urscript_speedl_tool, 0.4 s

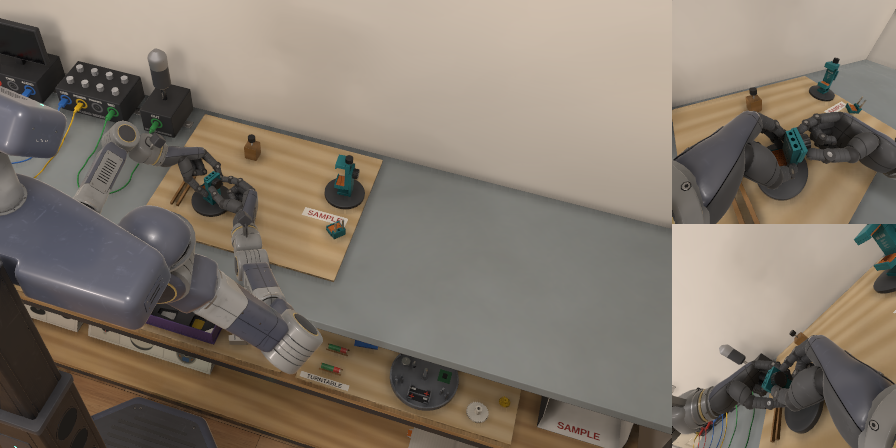R -231 1345 1191, -77 2 63, 63 0 77, 13, tips 15 27 125, 15 67 125, 6 44 74, -10 40 66, -22 40 59. L -258 1373 1212, 53 73 -44, -63 -1 -77, 28, tips 15 -25 124, 24 -66 125, 7 -68 125, -10 -43 56, -22 -42 51. Base. Camera 2255, 2 78 63, 100 -3 0

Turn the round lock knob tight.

speedl(in_tool([0.000, 0.002, 0.000, 0.01, 0.01, 0.43]), a=5) # right
rq_move(225) # right
set_thumb([0.000, -0.009, 0.001]) # right
set_index([0.000, -0.011, 0.000]) # right
set_middle([0.000, 0.000, 0.000]) # right
set_ring([0.000, 0.000, 0.000]) # right
set_little([0.000, 0.000, 0.000]) # right
speedl(in_tool([0.000, 0.000, 0.000, 0.00, 0.00, 0.00]), a=5) # left
rq_move(222) # left
set_thumb([0.000, 0.000, 0.000]) # left
set_index([0.000, 0.000, 0.000]) # left
set_middle([0.000, 0.000, 0.000]) # left
set_ring([0.000, 0.000, 0.000]) # left
set_little([0.000, 0.000, 0.000]) # left
set_base([0.000, 0.000, 0.000])
